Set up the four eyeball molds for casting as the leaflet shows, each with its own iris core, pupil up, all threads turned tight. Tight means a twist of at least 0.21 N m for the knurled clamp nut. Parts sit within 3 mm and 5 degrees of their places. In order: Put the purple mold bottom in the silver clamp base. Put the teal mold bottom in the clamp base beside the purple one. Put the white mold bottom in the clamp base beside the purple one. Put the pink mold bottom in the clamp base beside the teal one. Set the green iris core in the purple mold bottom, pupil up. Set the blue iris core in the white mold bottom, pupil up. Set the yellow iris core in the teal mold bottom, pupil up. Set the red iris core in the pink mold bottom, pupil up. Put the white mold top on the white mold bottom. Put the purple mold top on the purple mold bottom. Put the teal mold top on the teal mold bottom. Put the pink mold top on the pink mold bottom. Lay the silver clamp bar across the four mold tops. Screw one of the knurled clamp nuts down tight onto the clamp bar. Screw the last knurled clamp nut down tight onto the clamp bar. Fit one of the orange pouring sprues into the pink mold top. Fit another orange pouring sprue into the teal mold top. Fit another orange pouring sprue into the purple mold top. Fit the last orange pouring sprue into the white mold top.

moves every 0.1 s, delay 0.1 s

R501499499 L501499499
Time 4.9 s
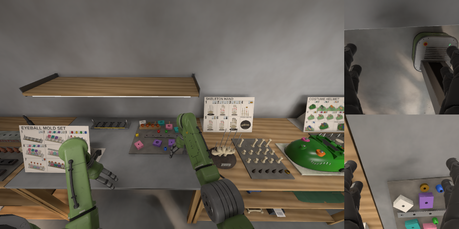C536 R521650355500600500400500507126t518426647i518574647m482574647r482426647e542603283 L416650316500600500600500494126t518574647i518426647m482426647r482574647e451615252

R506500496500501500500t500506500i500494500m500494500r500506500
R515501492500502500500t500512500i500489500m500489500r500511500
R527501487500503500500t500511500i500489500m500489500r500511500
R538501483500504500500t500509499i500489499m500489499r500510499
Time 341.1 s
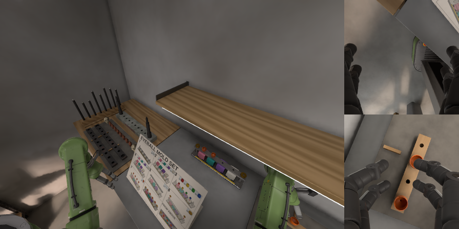C536 R638661295549585478463498407036t519474647i518526646m482526647r482474647e565627247 L417650316500600500600500494126t518574647i518426647m482426647r482574647e451615253

R515504475499511495500
R510503482499508496500
R506501489500505497500
R502500495
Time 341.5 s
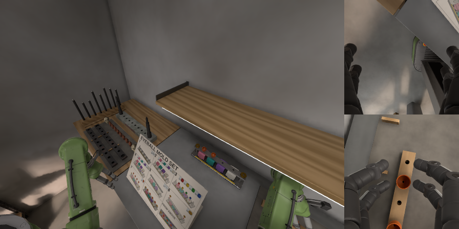C536 R643663285550581470449500414036t519474647i518526646m482526647r482474647e565629246 L416650316500600500600500494126t518574647i518426647m482426647r482574647e450615253

hold
hold
hold
R500507498
R500514498
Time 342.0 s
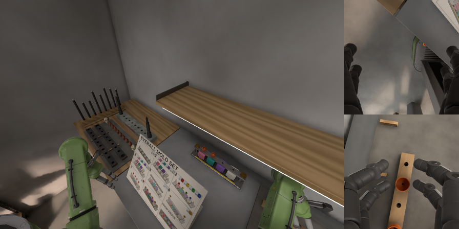C536 R644663285551581470448501414036t519474647i518526646m482526647r482474647e565629245 L417650316500600500600500494126t518574647i518426647m482426647r482574647e451615253

R500516499
R500513499500500500500
R499508499
hold
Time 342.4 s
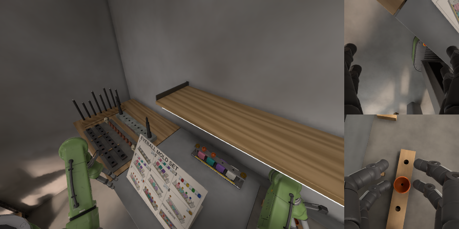C536 R644669285550581470448500414036t519474647i518526646m482526647r482474647e564631245 L416650316500600500600500494126t518574647i518426647m482426647r482574647e450615253

hold
Rt500503500i500498500m500497500r500503500
Rt500505500i500496500m500495500r500506500
Rt500505500i500496500
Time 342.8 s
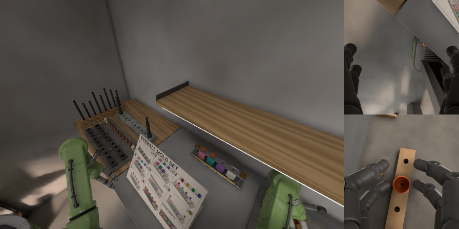C536 R644669285550581470448500414033t519475647i518525646m482524647r482475647e564631245 L417650316500600500600500494126t518574647i518426647m482426647r482574647e451615253

Rt500505500i500496500m500495500r500506500
Ri500496500
Rt500504499i500494499m500493498r500507498
Rt500508497i500487496m500486495r500515495
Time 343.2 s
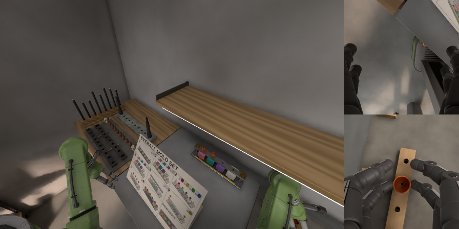C536 R644669285550581470448500414021t519482646i518519646m482520647r482480647e564631245 L417650316500600500600500494126t518574647i518426647m482426647r482574647e451615253

Rt500510496i500485494m500482493r500518493
Rt500498501i500502501m500498500r500501500
Rr500501500
R500500499i500510504
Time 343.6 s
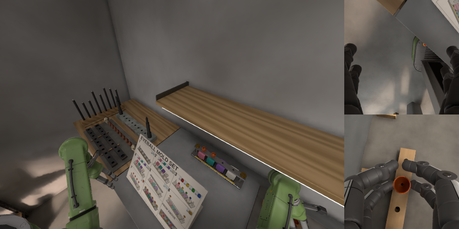C536 R644669285550581470448500414009t519486645i518511644m482520647r482480647e564631245 L416650316500600500600500494126t518574647i518426647m482426647r482574647e451615253

Rm500497500
R500499499r500503499
R500492499
R500486499m500496499r500504499
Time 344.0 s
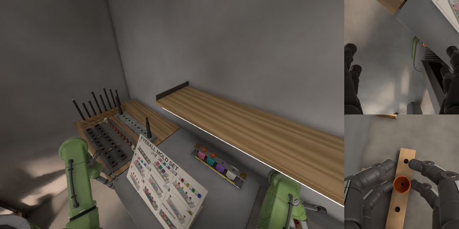C536 R644668285550581470448500414020t519482646i518518646m482520647r482480647e564631245 L417650316500600500600500494126t518574647i518426647m482426647r482574647e451615253

R500483499m500495499
R500485499
R500491499r500505498
Rm500495498
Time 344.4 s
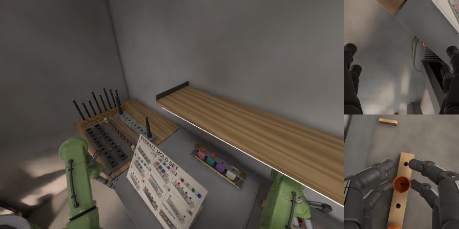C536 R644663285550581470448500414020t519482646i518518646m482520647r482480647e565629245 L417650316500600500600500494126t518574647i518426647m482426647r482574647e451615253

Rm500494498
Rr500506499
hold
R499499500m500494498
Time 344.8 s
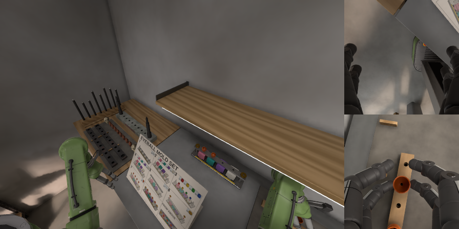C536 R644663285550581470448500414020t519482646i518518646m482520647r482480647e565629245 L417650316500600500600500494126t518574647i518426647m482426647r482574647e450615253

R497498507500497501500r500507498
R495496516500494502500m500493498
R492494528500490502500
R489493536500486503500
